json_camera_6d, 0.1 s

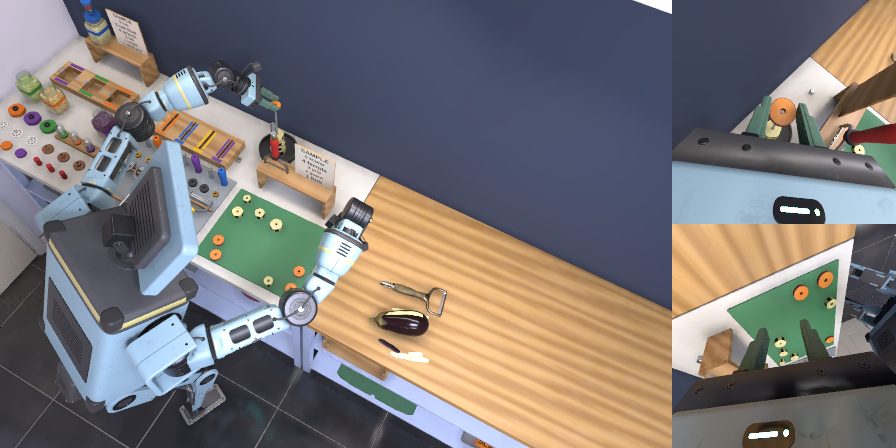R -26 54 1609, -42 41 81, -52 62 -58, 44. L -211 -415 1755, 73 30 62, 6 87 -49, 35. Base. Camera 1612, 5 -49 -87
{"right": {"position": [-0.026, 0.054, 1.609], "rotation": [0.745, 0.665, 0.046, -0.521, 0.624, -0.582], "gripper": 0.044}, "left": {"position": [-0.211, -0.415, 1.755], "rotation": [0.683, -0.397, -0.613, 0.063, 0.868, -0.492], "gripper": 0.035}, "base": [0.000, 0.000, 0.000]}

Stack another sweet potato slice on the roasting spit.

{"right": {"position": [-0.026, 0.054, 1.609], "rotation": [0.745, 0.665, 0.046, -0.521, 0.624, -0.582], "gripper": 0.044}, "left": {"position": [-0.212, -0.411, 1.764], "rotation": [0.684, -0.396, -0.613, 0.062, 0.868, -0.492], "gripper": 0.030}, "base": [0.000, 0.000, 0.000]}
